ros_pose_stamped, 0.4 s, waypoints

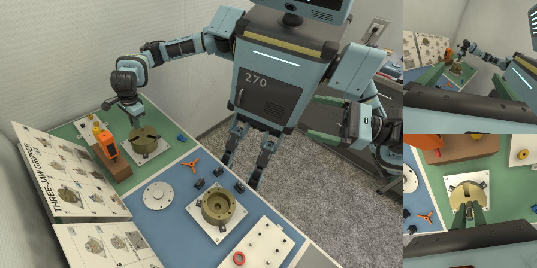R 464 -397 152, 1 0 -100, -16 -99 0, 17. L 339 187 419, 16 -99 -7, -96 -17 23, 110. Base. Camera 854 134 771, -60 -33 -73, -53 84 5
right_pose: {position: {x: 0.4642, y: -0.3966, z: 0.1517}, orientation: {x: -0.997, y: 0.080, z: -0.003, w: 0.001}}
right_gripper: {position: 0.0168}
left_pose: {position: {x: 0.3394, y: 0.1869, z: 0.4185}, orientation: {x: 0.608, y: -0.405, z: 0.464, w: 0.501}}
left_gripper: {position: 0.1100}
base: {forward: 0.0000, left: 0.0000, turn_left: 0.000}

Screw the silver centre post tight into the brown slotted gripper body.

right_pose: {position: {x: 0.4522, y: -0.3824, z: 0.1239}, orientation: {x: -0.997, y: -0.073, z: -0.003, w: 0.000}}
right_gripper: {position: 0.0000}
left_pose: {position: {x: 0.3395, y: 0.1872, z: 0.4187}, orientation: {x: 0.608, y: -0.405, z: 0.464, w: 0.501}}
base: {forward: -0.0001, left: -0.0002, turn_left: 0.000}
